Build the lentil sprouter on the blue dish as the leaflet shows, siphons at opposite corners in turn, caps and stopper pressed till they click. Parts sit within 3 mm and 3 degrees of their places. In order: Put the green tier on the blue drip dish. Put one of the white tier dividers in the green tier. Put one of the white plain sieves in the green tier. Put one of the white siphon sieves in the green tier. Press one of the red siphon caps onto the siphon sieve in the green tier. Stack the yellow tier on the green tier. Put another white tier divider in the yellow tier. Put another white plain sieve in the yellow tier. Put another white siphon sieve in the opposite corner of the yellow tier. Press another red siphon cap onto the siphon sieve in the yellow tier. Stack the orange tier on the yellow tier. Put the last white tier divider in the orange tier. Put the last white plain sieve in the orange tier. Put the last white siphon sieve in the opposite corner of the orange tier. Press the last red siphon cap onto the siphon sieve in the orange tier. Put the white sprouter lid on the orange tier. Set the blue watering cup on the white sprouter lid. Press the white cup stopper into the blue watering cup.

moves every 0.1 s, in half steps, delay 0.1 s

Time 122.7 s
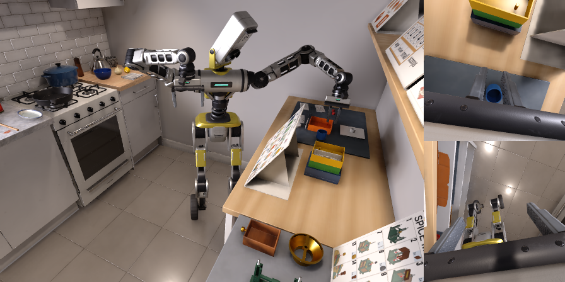C532 R474615506500600500400500493110e411572540 L656647536490596475409501541026e630579612

L548516623510494497500
L543516625510496497500
L538518626510496497500
L528518627510494497500
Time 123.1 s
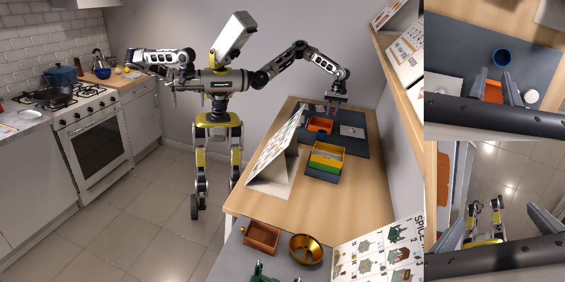C532 R474615506500600500400500493110e411572540 L665650559492598481408500538026e623576624

L521520627509494495500
L514522628509496495500
L509522629510496497500
L504522628510494497500
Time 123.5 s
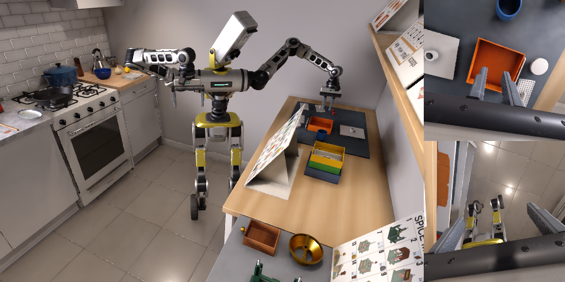C532 R474615506500600500400500493110e411572540 L669655591496599487406500535026e615575635

L498524625509494498500
L495522602507498499500e476460486
L496516578504498499500e494430438
L499510568506498498500e500446443
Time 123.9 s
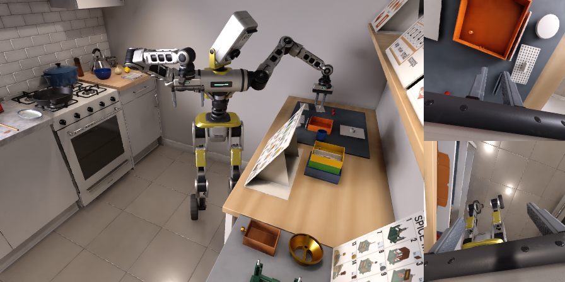C532 R474615506500600500400500493110e411572540 L668660612497600491405500532026e609568633

L498512574506498498500e501478476
L499522597506496498500e498502504
L497528616506496498500e500516518
L499532622506498498500e510522515
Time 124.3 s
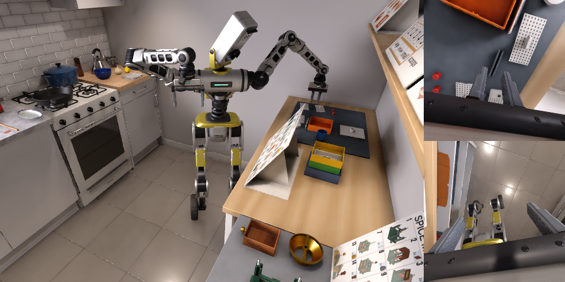C532 R474615506500600500400500493110e411572540 L667664634499600496404500529026e609567632

L503534621506498498500e517532515
L510536613506498498500e517546527
L511536599504498499500e514554533
L510530569e510546525
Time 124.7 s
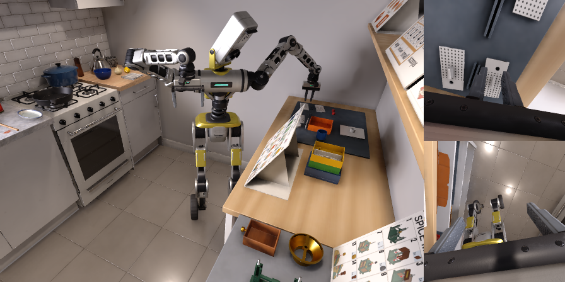C532 R474615506500600500400500493110e411572540 L669672659500600499404501528026e612577638

L506522539503498500500
L503510516
L501504504
hold
